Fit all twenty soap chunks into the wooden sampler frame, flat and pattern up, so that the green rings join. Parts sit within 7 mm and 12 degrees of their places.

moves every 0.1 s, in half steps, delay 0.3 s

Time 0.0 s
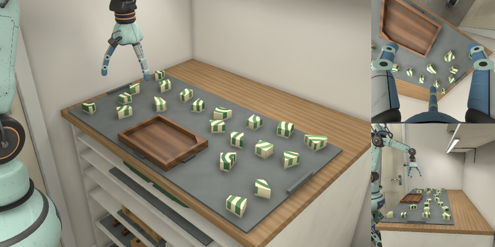C532 R455617524500600499434500575142t500418647i571541647m429541647e403530460

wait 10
R500492500
R502476502e500478500
R502458502e500456502
R504452504500500498500e500444502
R504462502500500500500e502448502
R498474498e504456504
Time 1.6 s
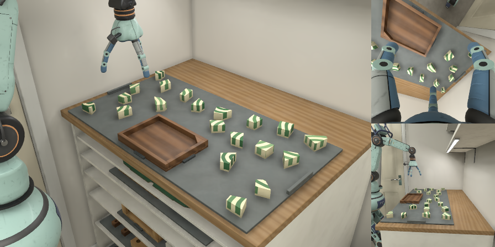C532 R455613524500600499434500575142t500418647i571541647m429541647e403528460

R496494496e502476504
hold
hold
R496494498500500500500
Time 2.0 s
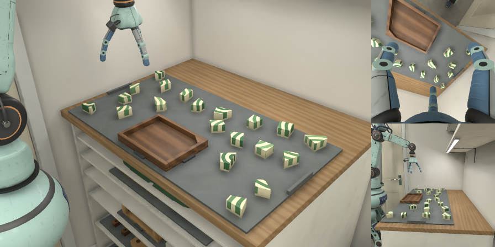C532 R456605525500600500434500575142t500418647i571541647m429541647e403517460

R500496500
hold
B507495502
B520488505
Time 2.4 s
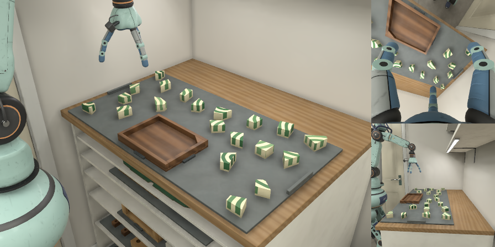C532 R455606524500600499434500575142t500418647i571541647m429541647e403516461

B532480509
B537477510
B535478509
B525484507
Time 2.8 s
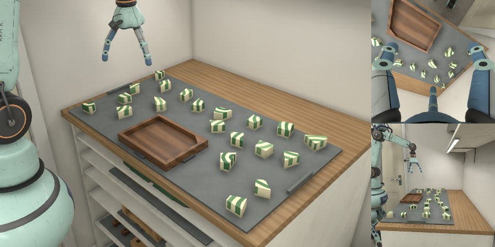C532 R459606526500600499433501574142t500418647i571541647m429541647e407516461

B510494503
hold
hold
hold
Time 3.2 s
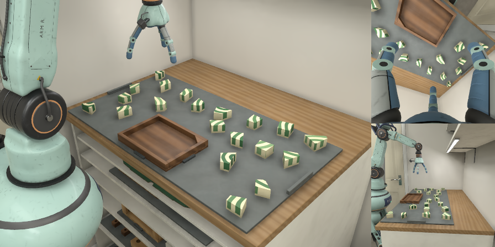C532 R475607531499600499431500573142t500418647i571541647m429541647e424516465

hold
hold
hold
hold
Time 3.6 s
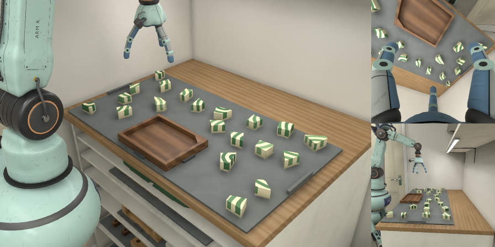C532 R473606530500600499431500573142t500418647i571541647m429541647e423516465

R491508515498508502500
R482516539494518506500
R468532570487532511500
R456544595483542515500
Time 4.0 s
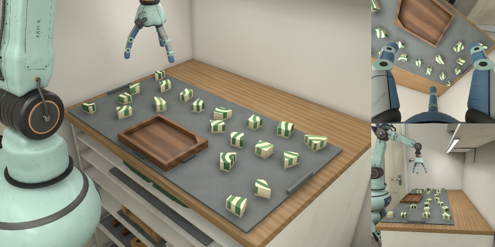C532 R473606531500600499432500573142t500418647i571541647m429541647e424516465

R447550609479548517500
R447548605477548515500
R461538578481536509500
R475524549490522505500
